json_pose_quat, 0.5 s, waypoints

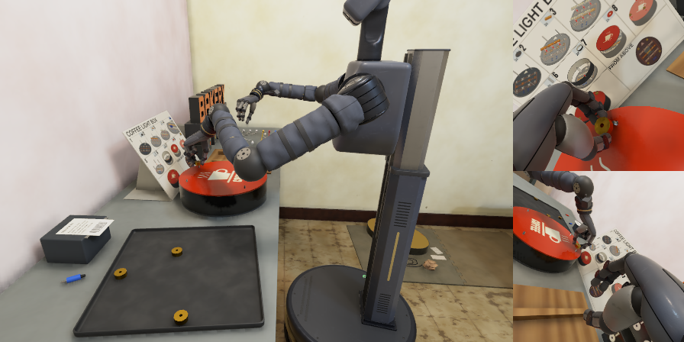R 550 -302 209, 14 41 -90, 30 85 44, 35, tips 15 22 125, 24 71 126, 6 72 125, -10 40 66, -21 39 60. L 629 58 115, 2 0 -100, -100 8 -2, 19, tips 15 -30 124, 24 -65 125, 6 -63 125, -10 -42 56, -22 -41 51. Base. Camera 135 1036 504, 24 -90 -37, -97 -26 0
{"right": {"position": [0.550, -0.302, 0.209], "rotation": [0.037, 0.166, 0.960, 0.220], "gripper": 0.035, "thumb": [0.015, 0.022, 0.125], "index": [0.024, 0.071, 0.126], "middle": [0.006, 0.072, 0.125], "ring": [-0.010, 0.040, 0.066], "little": [-0.021, 0.039, 0.060]}, "left": {"position": [0.629, 0.058, 0.115], "rotation": [0.006, -0.677, 0.736, -0.009], "gripper": 0.019, "thumb": [0.015, -0.030, 0.124], "index": [0.024, -0.065, 0.125], "middle": [0.006, -0.063, 0.125], "ring": [-0.010, -0.042, 0.056], "little": [-0.022, -0.041, 0.051]}, "base": [0.000, 0.000, 0.000]}

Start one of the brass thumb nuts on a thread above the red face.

{"left": {"position": [0.631, 0.046, 0.110], "rotation": [0.002, -0.677, 0.735, -0.026], "gripper": 0.004, "thumb": [0.016, -0.045, 0.119], "index": [0.022, -0.056, 0.122], "middle": [0.006, -0.055, 0.122], "ring": [-0.010, -0.043, 0.056], "little": [-0.021, -0.041, 0.052]}}
